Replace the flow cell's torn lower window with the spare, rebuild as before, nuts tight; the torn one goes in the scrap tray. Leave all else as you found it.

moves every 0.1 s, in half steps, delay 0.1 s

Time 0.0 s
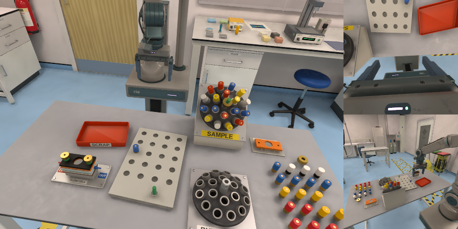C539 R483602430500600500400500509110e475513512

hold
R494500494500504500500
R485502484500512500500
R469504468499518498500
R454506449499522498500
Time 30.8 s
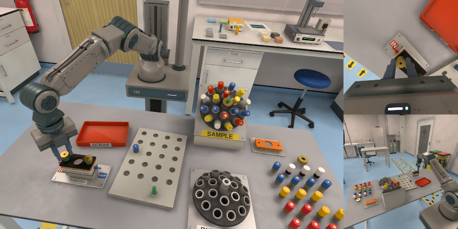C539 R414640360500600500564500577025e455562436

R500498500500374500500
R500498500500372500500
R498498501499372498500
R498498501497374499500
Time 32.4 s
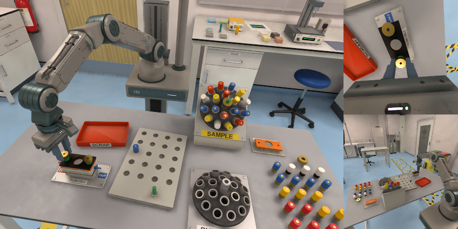C539 R414639360500600501475501403025e437561443

R500496500498372501500
R500498500500374500500
R500498500500410500500
R500500500500458500500
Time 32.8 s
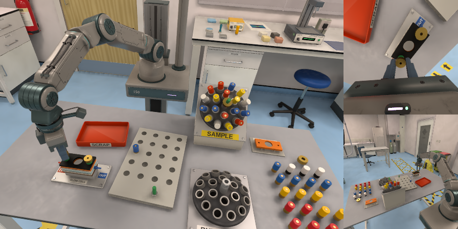C539 R414639360500600501559500419025e433562444

hold
R500500500
hold
R500490500
R500480500
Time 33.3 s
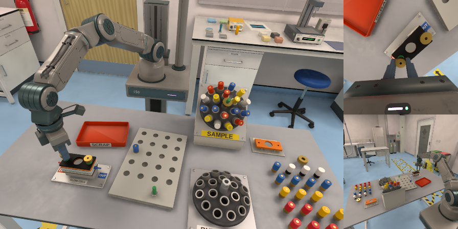C539 R414639360500600500566500425025e432563444

R496470505500510500500
R491466508500524500500
R477474513500544500500
R466490520500564500500
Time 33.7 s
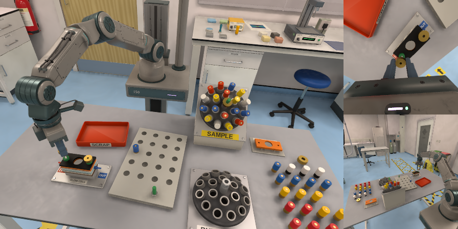C539 R413634361500600500560500420025e433561445

R459508525500578500500
R457514526500586500500
R459520522500592500500
R462524523502596499500
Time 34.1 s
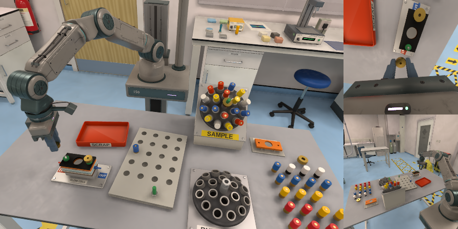C539 R405634366500600500513500401025e432558448

R464528522500598500500
R466530520500600500500
R467534519500602500500
R469536518500602500500
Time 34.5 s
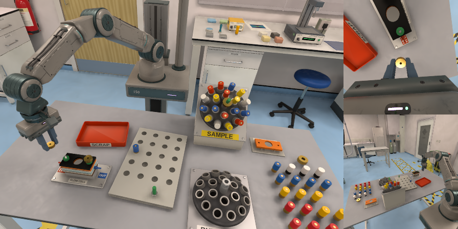C539 R398639370500600500446500416025e431558448

R473540518502598499500
R478542514500596500500
R481546510500592500500
R484546508500586500500
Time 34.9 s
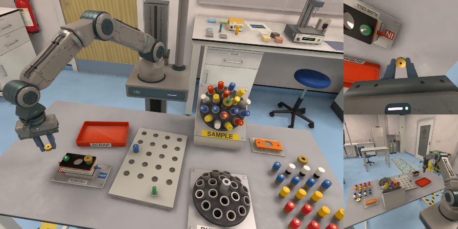C539 R392648374500600500404500471025e431560447

R488548508500576500500
R493550504500564500500
R498540501500542500500
R500528500
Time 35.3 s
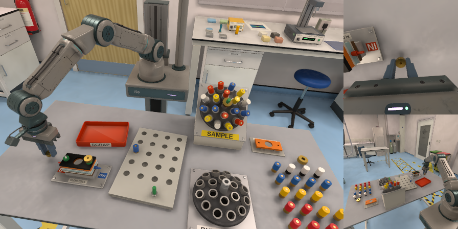C539 R390657375500600500403500525025e432564444

R500514500500504500500
hold
hold
R500502500500500500510
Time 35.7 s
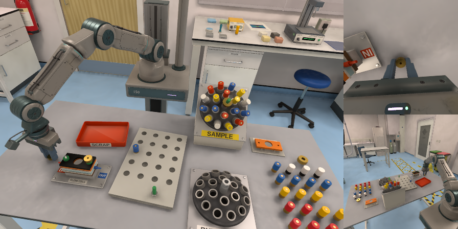C539 R390661375500600500406500533025e432566443

R500502500500500500509
hold
hold
R501494502
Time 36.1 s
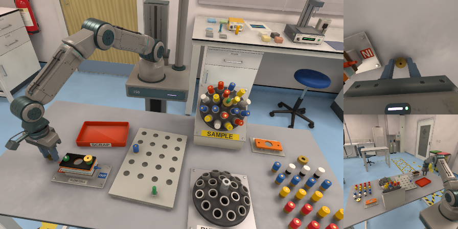C539 R390662375500600500406500533034e432566443

R500484500
R500468500500504500500
R502450499500520500500
R506434498500540500508
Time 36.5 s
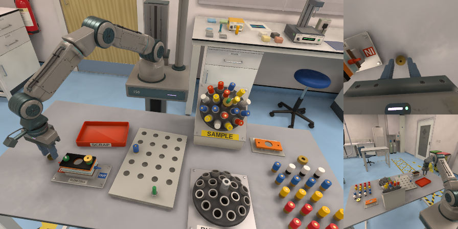C539 R390657375500600500407500536034e432564443

R516430494500558500500
R523432492500572500500
R534438487500582500500
R544444483502588499500
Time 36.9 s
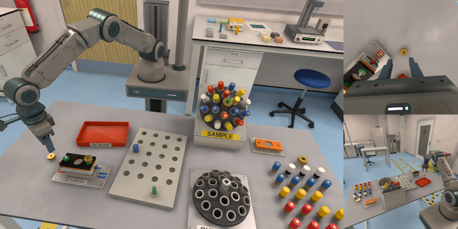C539 R393643374500600500431500572042e438558444

R553452479502590499500
R558462479500594500500
R564470477500596500500
R567476477500598500500
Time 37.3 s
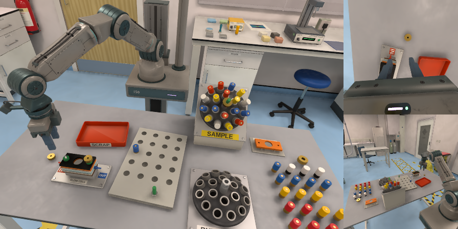C539 R404634370500600500488500599042e447555443

R567484475500598500500
R569490474499596498500
R569496474499594498500
R569500474502592499500
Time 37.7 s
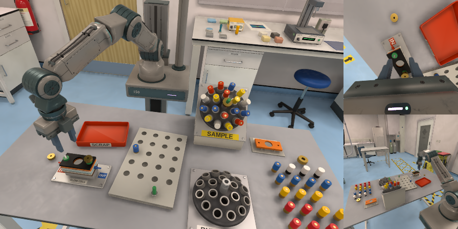C539 R418631364500600500554500584042e458554440

R569506474502586499500
R561512476500582500500
R547516483500576500500
R529516490500562500500
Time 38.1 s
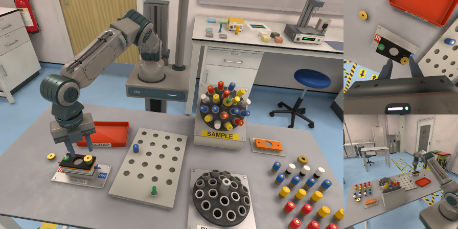C539 R431632359500600500592500538042e468557437

R511512495500536500500
R502504499
hold
hold
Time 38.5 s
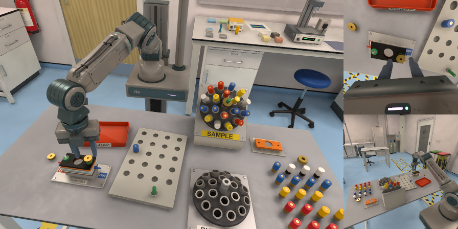C539 R433634358500600500599500517042e471559436

R500508500
R500516500
R500526500
R500528500
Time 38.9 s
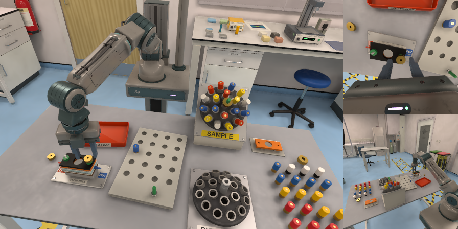C539 R434636358500600500599500517042e471559436

R500522500
R500510500500500500473
hold
hold
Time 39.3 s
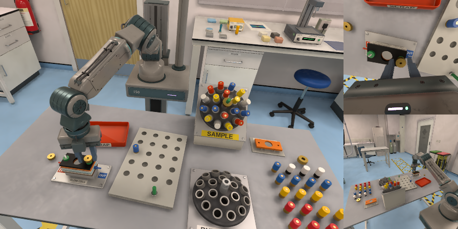C539 R434640358500600500599500517024e471560435

R498500501
R498500501500492500500
R498500501500450500500
R500500500500404500500
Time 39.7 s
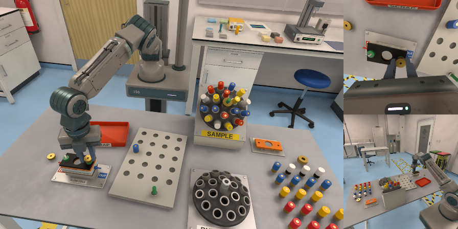C539 R434640358500600500598500522024e471560435

R500500500500378500500
R500500500500374500500
R500500500498374501500
R500500500498374501500
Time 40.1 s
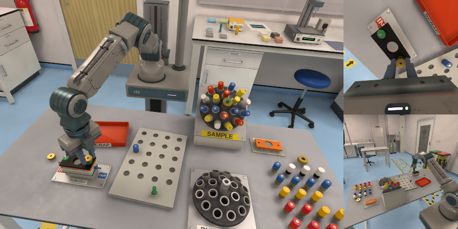C539 R434640358500600501549499587023e467559436

R500500500498372501500
R500500500500372500500
R500500500500374500500
R500500500500374500500
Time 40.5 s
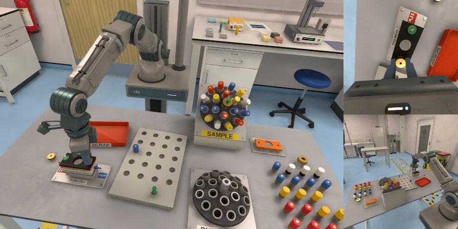C539 R434640358500600501462499592023e461557438

R500500500500374500500
R498500501499374498500
R498498501500374500500
R498498501500372500500
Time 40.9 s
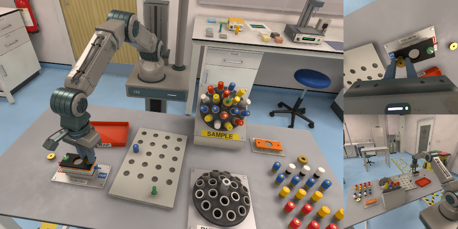C539 R434640358500600501404500528023e456557439

R498498501500372500500
R498498501500374500500
R498498501500374500500
R498498501500374500500
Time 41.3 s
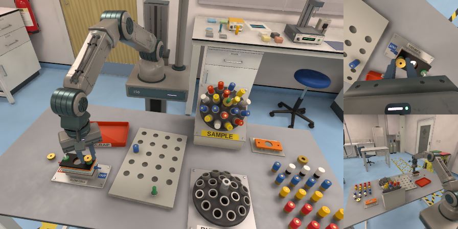C539 R434640358500600501418500442023e451557440

R498498501500374500500
R498498501500374500500
R498498501500374500500
R498498501500374500500
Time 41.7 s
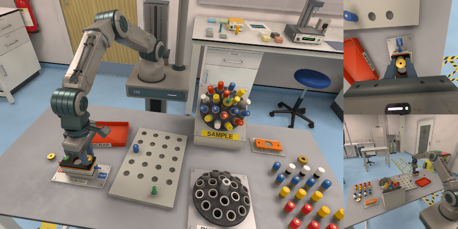C539 R434640358500600501494501400023e445558442

R498498501500372500500
R498498501500380500500
R498498501500424500500
R498498501500478500510
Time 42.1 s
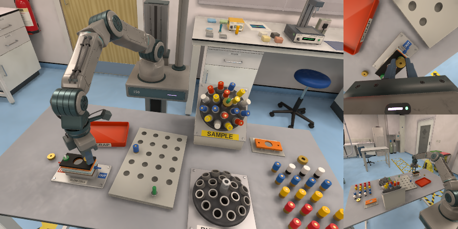C539 R434640358500600501571501430023e440559443

R498498501500544500500
R500500500499596498500
R503500501500622500500
R503500501500626500500
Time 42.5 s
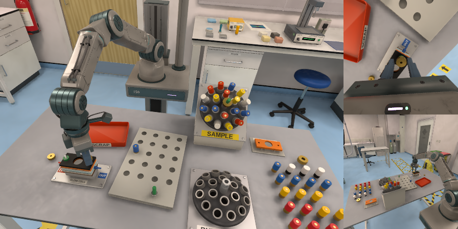C539 R433640358500600500539500408033e441559443

R500500500500626500500
R500502500502626499500
R500500500502626499500
R500500500500628500500
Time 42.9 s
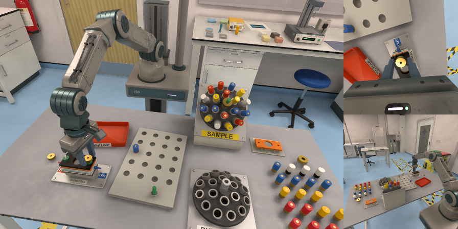C539 R433640358500600501453501412033e447557441

R500498500500628500500
R502500499500626500500
R500500500500626500500
R500500500500626500500
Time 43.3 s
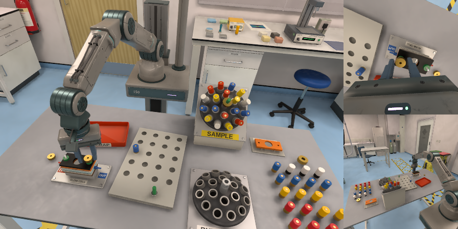C539 R434640358500600500402500482033e452556440

R500500500500626500500
R500502500502626499500
R500500500500626500500
R500500500500626500500
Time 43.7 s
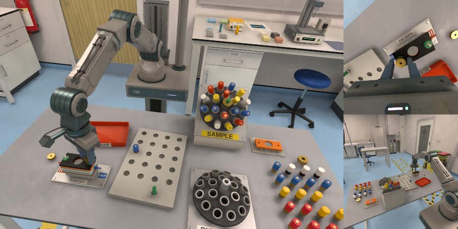C539 R434640358500600501425500566033e458556439

R501498502500626500500
R500500500500626500500
R500500500500626500500
R500500500500626500500
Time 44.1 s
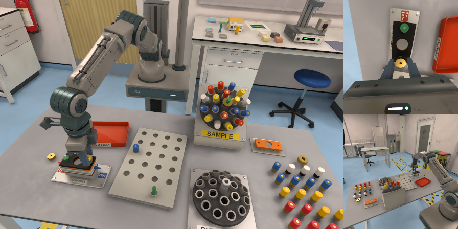C539 R434640358500600500504500600033e463557437

R500500500499628498500
R500500500500628500500
R498500501500626500500
R500500500500618500500
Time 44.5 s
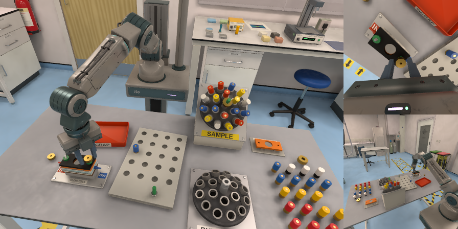C539 R434640358500600501581500558033e468559436

R500500500500576500500
R500500500500530500500
hold
R500500500500500500500
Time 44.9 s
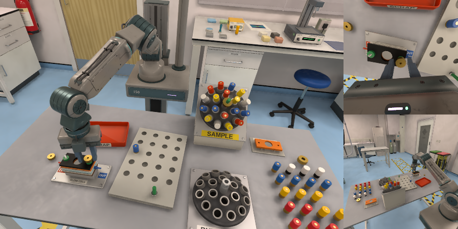C539 R434640358500600500599500517033e471560435

hold
R500500500500500500486
hold
hold
hold
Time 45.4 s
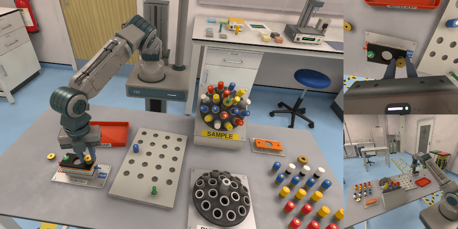C539 R434640358500600500599500517024e471560435

R500500500500492500500
R500500500500450500493
R500500500500404500504
R498500501500378500500
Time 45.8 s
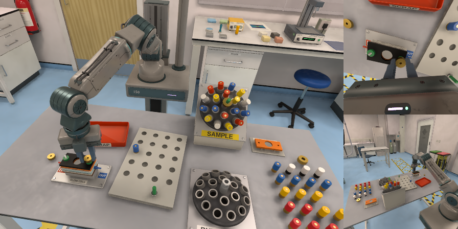C539 R434640358500600500595500530024e471560435

R498500501500374500500
R498500501500374500500
R500500500500374500500
R500500500500374500500
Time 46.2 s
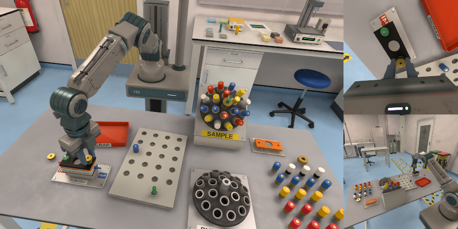C539 R434640358500600501538500592024e466558436

R500500500500374500500
R500500500500374500500
R500498500500372500500
R500498500500372500500
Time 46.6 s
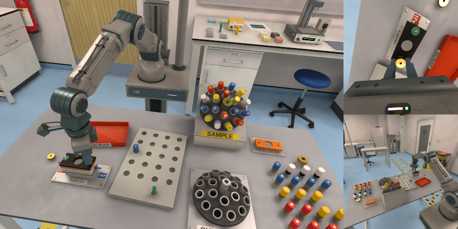C539 R434640358499600501452499588024e460557438

R498498501500374500500
R498498501500374500500
R498498501500374500500
R498498501500374500500
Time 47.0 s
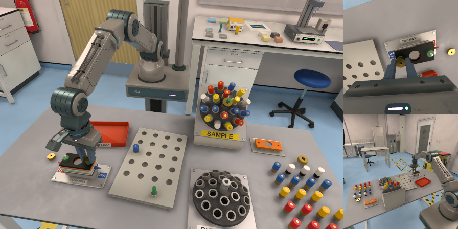C539 R434640358500600500401499517024e455556440

R500498500500374500500
R500498500500374500500
R500498500500374500500
R498498501500372500500
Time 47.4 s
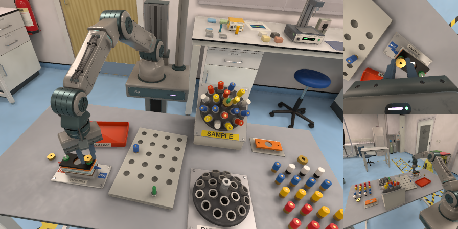C539 R434640358500600500425500434024e449557441

R498498501500372500500
R498498501500374500500
R498498501500374500500
R498498501500374500500
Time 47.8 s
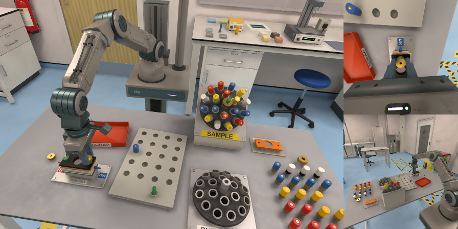C539 R434640358500600500505500400024e444558442

R498498501500382500500
R498498501500424500500
R498498501500476500510
R500498500500544500500
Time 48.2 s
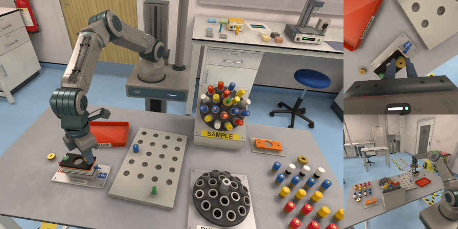C539 R434640358500600501573500432024e440559443

R500498500500596500500
R503500501500622500500
R501500502500626500500
R500500500500628500500
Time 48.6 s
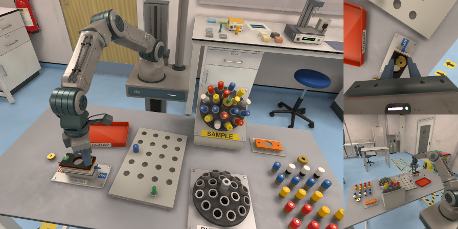C539 R434640358500600500529500404034e443558442

R500502500500628500500
R502500499500626500500
R500500500500626500500
R500500500500626500500
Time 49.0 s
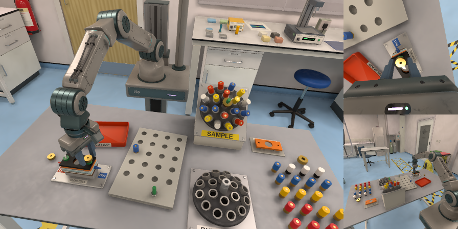C539 R433640358500600500443500418034e448557441

R500500500502626499500
R501500502500626500500
R500500500500626500500
R500500500500626500500
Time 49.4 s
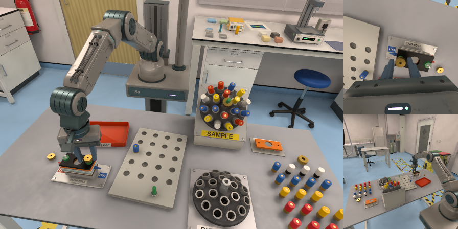C539 R433640358500600501400500493034e454556440

R500500500499626498500
R500500500500626500500
R500500500500626500500
R500502500500626500500
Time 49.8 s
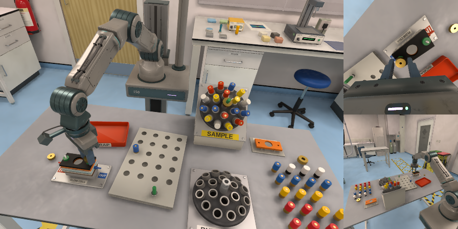C539 R434640358500600500432500574034e459556439

R500500500500628500500
R501498502500628500500
R500500500500626500500
R500500500499626498500
